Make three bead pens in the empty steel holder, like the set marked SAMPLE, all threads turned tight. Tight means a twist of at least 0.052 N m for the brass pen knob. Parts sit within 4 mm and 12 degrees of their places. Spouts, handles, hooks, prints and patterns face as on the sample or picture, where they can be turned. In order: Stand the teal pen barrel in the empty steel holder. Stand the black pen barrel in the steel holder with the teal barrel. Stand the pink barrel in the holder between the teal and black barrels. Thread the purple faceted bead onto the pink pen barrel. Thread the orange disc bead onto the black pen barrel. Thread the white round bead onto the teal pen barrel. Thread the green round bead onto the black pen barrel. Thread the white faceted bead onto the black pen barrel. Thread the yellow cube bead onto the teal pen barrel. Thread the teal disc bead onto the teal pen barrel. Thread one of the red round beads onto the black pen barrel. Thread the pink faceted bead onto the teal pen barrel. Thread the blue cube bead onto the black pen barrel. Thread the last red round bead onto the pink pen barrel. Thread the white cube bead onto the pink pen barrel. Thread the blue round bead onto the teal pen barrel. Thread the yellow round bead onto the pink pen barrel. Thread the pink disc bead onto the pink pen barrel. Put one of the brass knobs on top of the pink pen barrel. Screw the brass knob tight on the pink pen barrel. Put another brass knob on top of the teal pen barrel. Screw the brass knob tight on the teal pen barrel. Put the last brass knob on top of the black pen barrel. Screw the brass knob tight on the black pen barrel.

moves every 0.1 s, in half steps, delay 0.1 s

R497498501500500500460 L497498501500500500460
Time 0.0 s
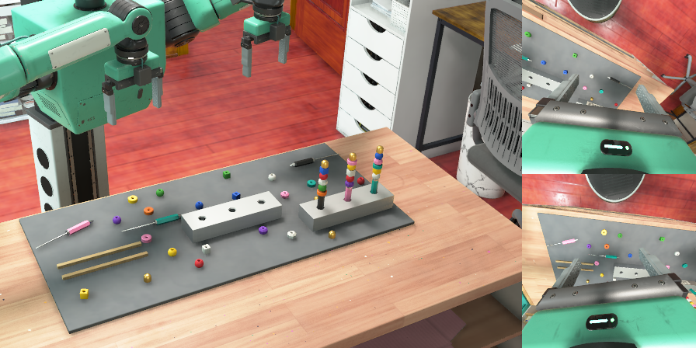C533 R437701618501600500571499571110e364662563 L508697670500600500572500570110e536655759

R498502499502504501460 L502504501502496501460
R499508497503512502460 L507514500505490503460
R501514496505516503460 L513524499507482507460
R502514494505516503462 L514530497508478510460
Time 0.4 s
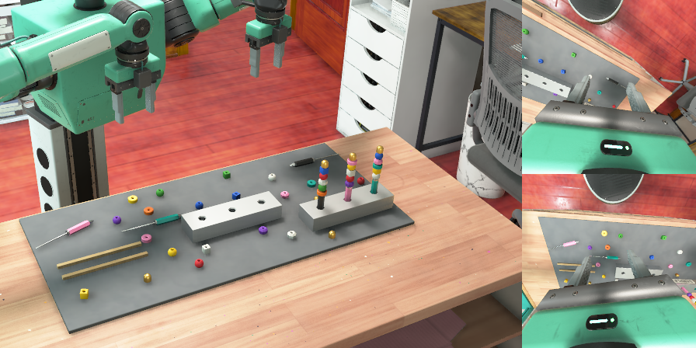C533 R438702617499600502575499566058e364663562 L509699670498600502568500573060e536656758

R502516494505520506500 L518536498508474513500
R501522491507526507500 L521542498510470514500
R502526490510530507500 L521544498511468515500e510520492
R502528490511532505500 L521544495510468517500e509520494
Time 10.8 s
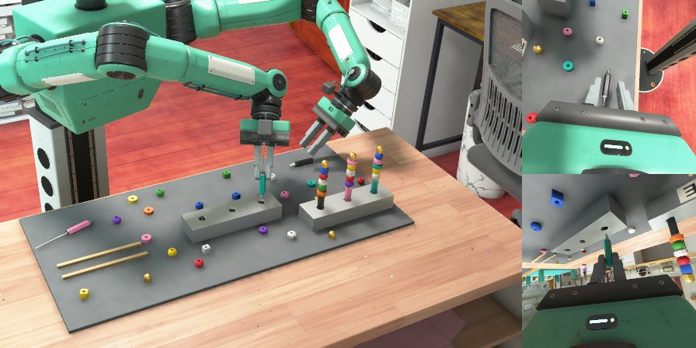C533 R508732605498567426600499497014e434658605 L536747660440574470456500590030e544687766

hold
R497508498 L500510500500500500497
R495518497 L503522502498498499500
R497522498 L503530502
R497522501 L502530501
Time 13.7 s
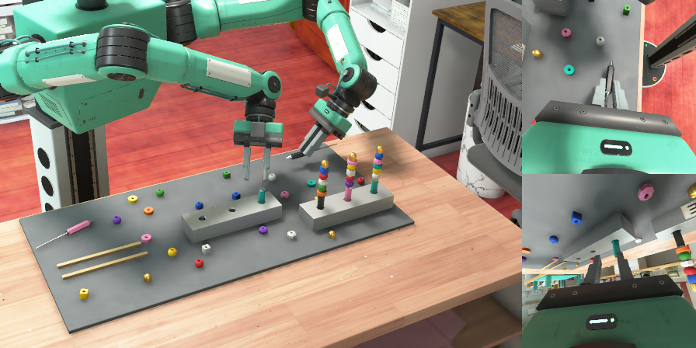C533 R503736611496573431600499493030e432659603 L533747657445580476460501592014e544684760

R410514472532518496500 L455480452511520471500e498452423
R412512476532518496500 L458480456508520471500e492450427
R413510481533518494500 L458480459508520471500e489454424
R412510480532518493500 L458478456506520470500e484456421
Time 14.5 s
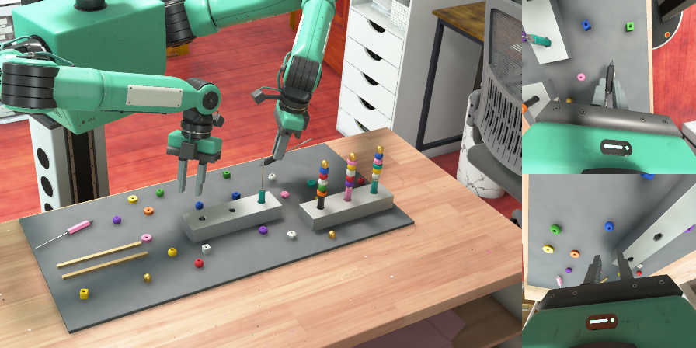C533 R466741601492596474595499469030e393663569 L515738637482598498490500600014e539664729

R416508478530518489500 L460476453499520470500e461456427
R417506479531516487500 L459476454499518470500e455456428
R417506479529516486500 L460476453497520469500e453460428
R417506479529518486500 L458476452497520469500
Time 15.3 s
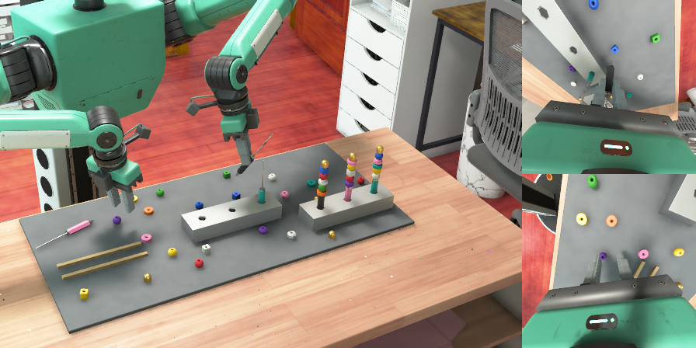C533 R431745591513598517584499445030e334681560 L497729615526596495520500598014e520646700

R423504478525516481500 L459496450491520472500
R429502480523516482500 L459504450491520472500
R441500483520514485500 L459508447489520470500e433490439
R456500489514510490500 L458508449488520472500
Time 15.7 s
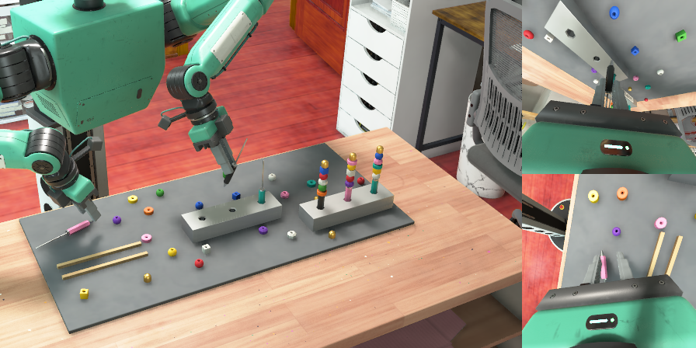C533 R414746585530590533576498435030e305692571 L488729603545588484534500594014e507642687

R473500493509506494500 L458510449487520474500
R485500497505504496500 L463510452485518475500
R493498500502502497500 L469506461488516479500
R496498502 L476504471491512484500
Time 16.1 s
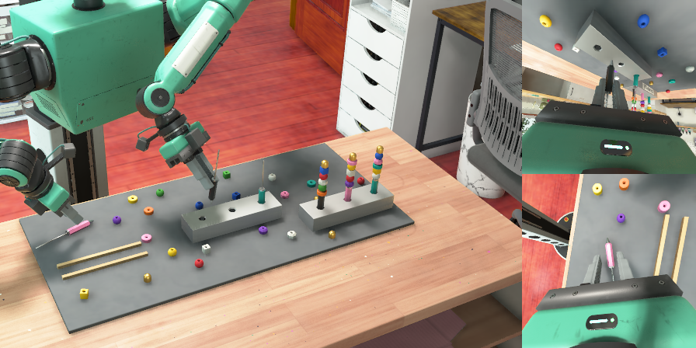C533 R407746583537585538573499431030e295696577 L479731592558575469547500588014e493641676

L483502483495508489500
L491500492496504495500
L497498498497502498500
L499498502
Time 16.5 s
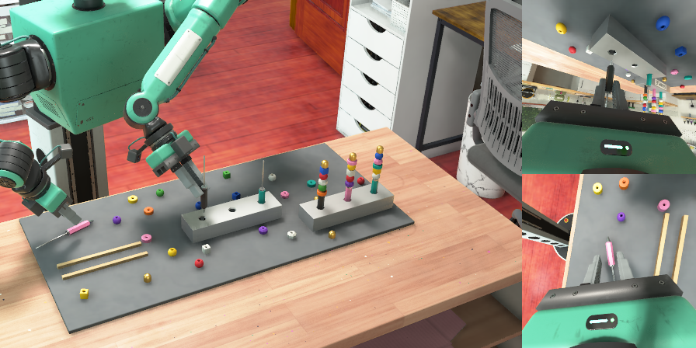C533 R407747583538584538572499431030e294696578 L475732587562568462553499585014e487642671

hold
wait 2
R501498503
R504498505 L501500506
hold
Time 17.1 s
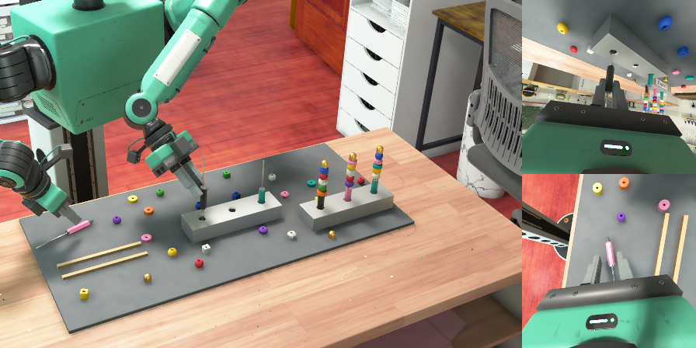C533 R407747583538584538572499431030e294696578 L475732587562568461553500585014e487642671

L502498504
hold
hold
R499510502500500500497 L498510503
R499522502500502500500 L498520503e511524488
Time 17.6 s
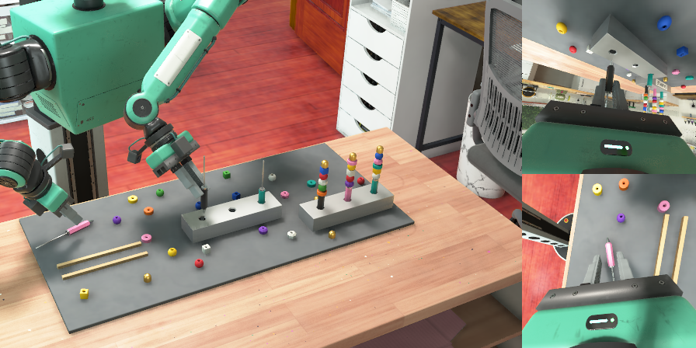C533 R407747583538584538572499431030e295696578 L475732587562568461553500585014e487642671

R499528502500502500497 L498526503e517534485
R502528501 L501526503e518534488
R501522503 L499524502
R499514504 L498522503
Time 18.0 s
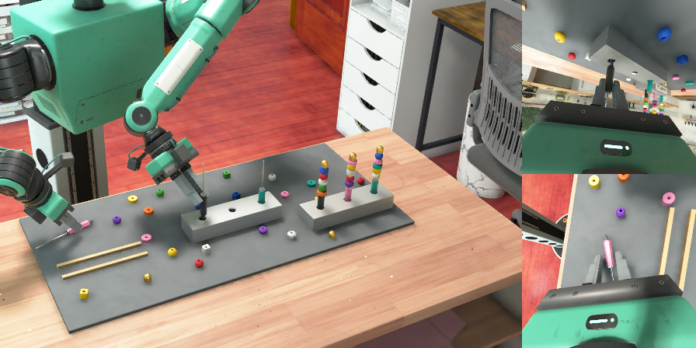C533 R407752583538584538572499430025e295697578 L475738587562568461553500585014e490648669

R498506503 L499520504500502500500
R499502502500500500497 L501522503
L502516501e506518492
R502498504500500500497 L501508503e512520494
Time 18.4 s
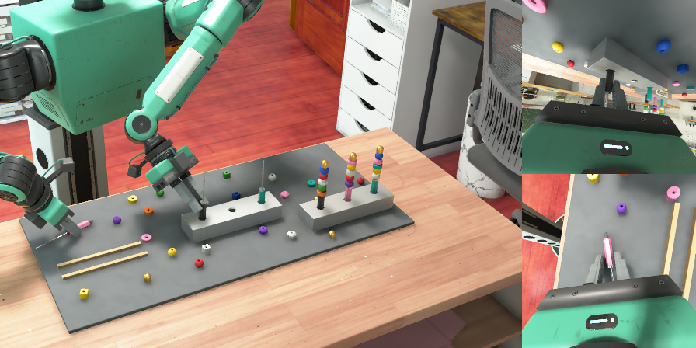C533 R407755583538584538572499430022e295697578 L474743587562568460554500584014e490651667

Le509516497
R501498503500500500497
hold
R499498502498500499497
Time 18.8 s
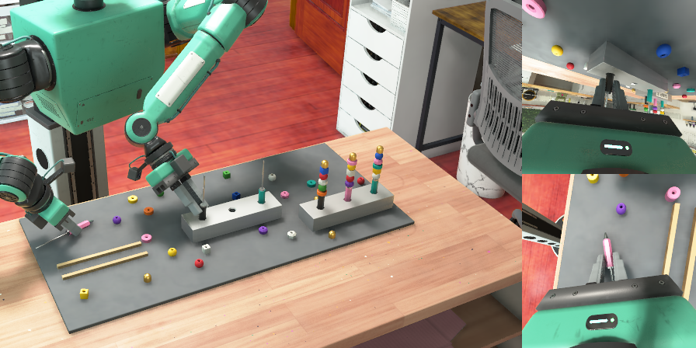C533 R407755583538584538572499430016e295697578 L474744587562568460554500584014e492653667

hold
R501498503499500502497
hold
hold
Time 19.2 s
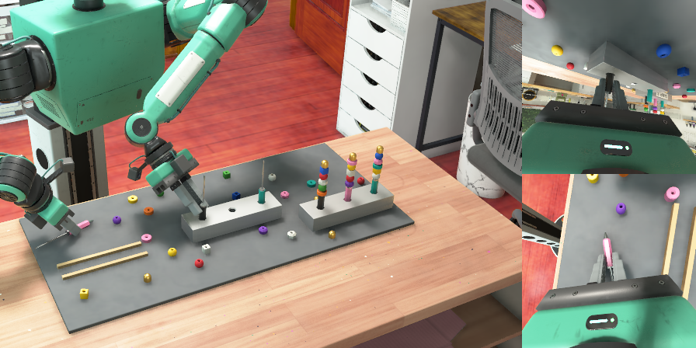C533 R407755583538584538572499430014e295697578 L474744587562568460554500584014e492653667

L501500503500500500513
hold
hold
hold
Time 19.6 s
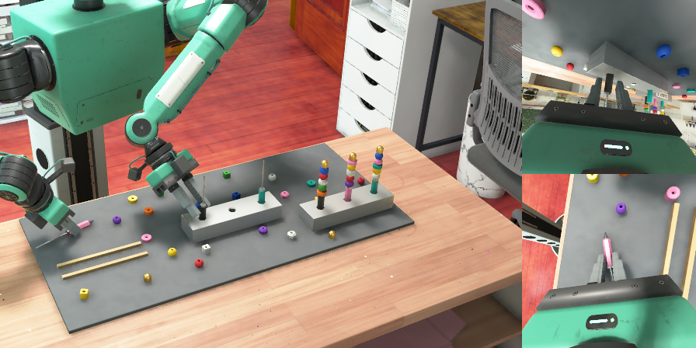C533 R407755583538584538572499430014e295697577 L475744587562568460554500584027e492653667

R501496503 L499496504
R501484503 L492486509
R502470504 L483474517499500502509
R514456512493496507500 L480460540501498506500
R530452521484490513500 L488450562506498509500
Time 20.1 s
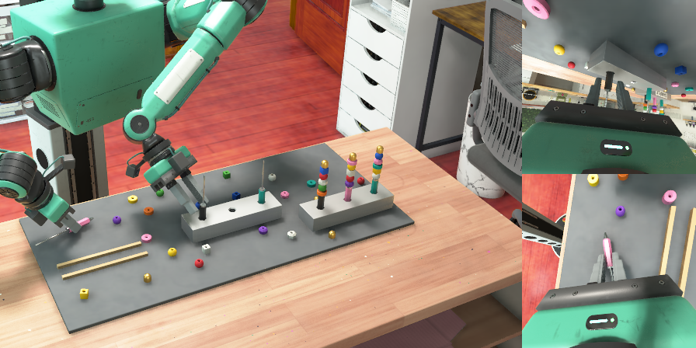C533 R407752583538584538572499430014e295697578 L473742588562568460554500584036e492651668

R547458527477486518500e577460449 L519454579510498514500
R554468528476486520500e595448447 L546464588512498521500
R556476529475486522500 L558472592513498524500
R554476528474484521500 L557474590513498524500
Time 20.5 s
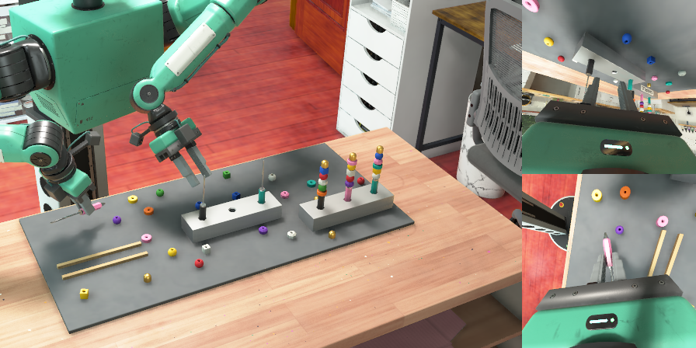C533 R416743587524593528578499437014e310689568 L476733603555576466553500585036e502643681

R551474528473484518500 L555472589516498523500
R549474527471484517500 L555470589516498523500
R552472526471484517500 L555470589514498522500e562504611
R555472526471484517500 L555472592513496524500e555510614
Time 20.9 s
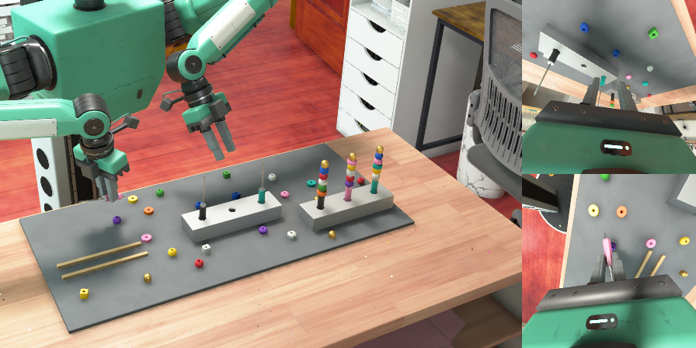C533 R427738593508599510585499447014e334678561 L488727621541588475552500585036e519642704

R555474526471486517500 L557472590513496524500e551518613
R554474523471486514500 L557470590514498522500e545524611
R557478520469484513500 L555472589514498522500e537530608
R559482514469484513500 L553470588514498522500e529534605
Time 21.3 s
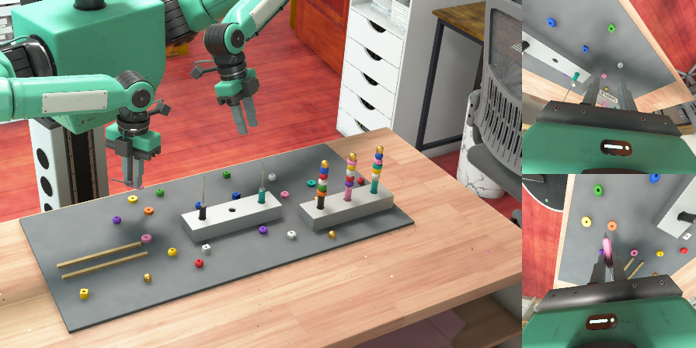C533 R439733598495599489590499457014e360665561 L501720640526595484550501586036e530645729

R562488509469484513500 L553468588513498524500e519534599
R564494503469484510500 L553470585513496524500e515534593
R566498497469484510500 L545474575512498518500e509532575
R566500492467484509500 L535478561510498514500e504526554
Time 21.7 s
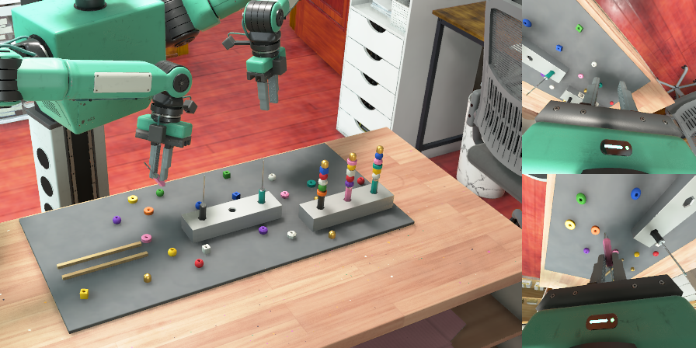C533 R453731600489593465595499468014e384657569 L513714659509599494549501587036e535652752

R566502492468484507500 L525484542508498510500e502516536
R566502492468484507500 L515488527505500506500
R569502492467484506500 L505492513504500505500
R569500492468484504500 L501496506
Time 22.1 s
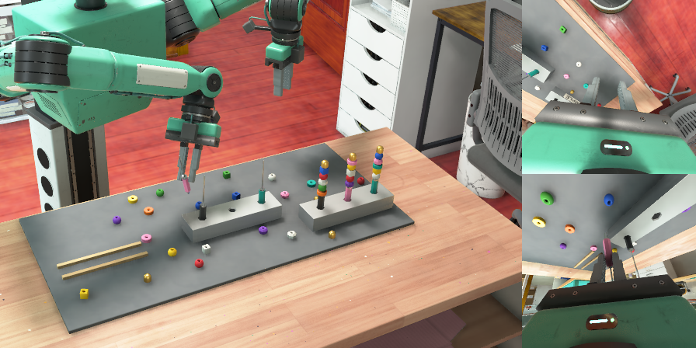C533 R468731598488581443598500479014e404654579 L519711669500600499548501588036e536657762

R568500493469484503500
R567500495467484502500e568500560
R558498497470486501500
R546496498477490501500
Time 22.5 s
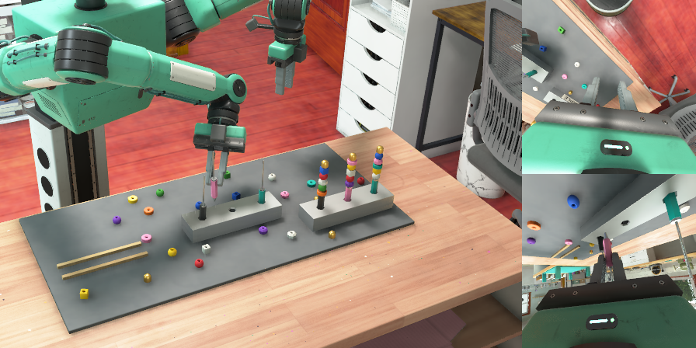C533 R484732597493565424600500490014e420654591 L520710670499600500548501588036e536657763

R529498496486492500500
R518500498491494499500
R508500498
R503498499497498501500
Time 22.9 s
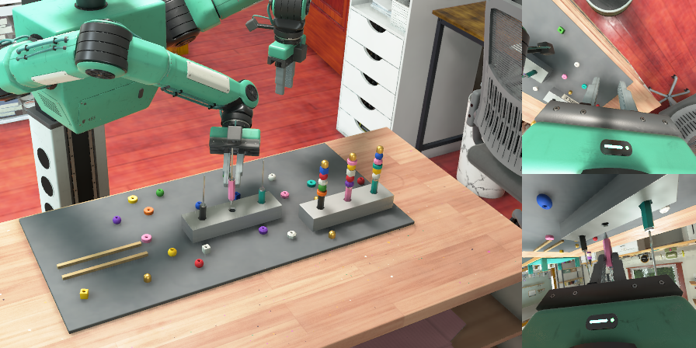C533 R492731596497554416600499496014e426655597 L520710670499600500548501588036e536657763

hold
hold
hold
hold
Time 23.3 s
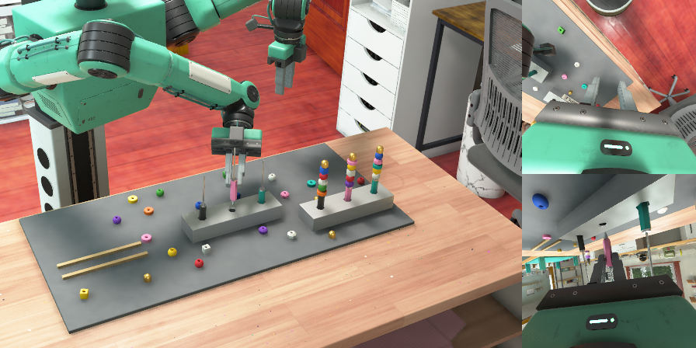C533 R493731596498553415600500497014e427655598 L520710670499600500548501588036e536657763

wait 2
R494500498 L494498498
L492498497
R494498498
hold
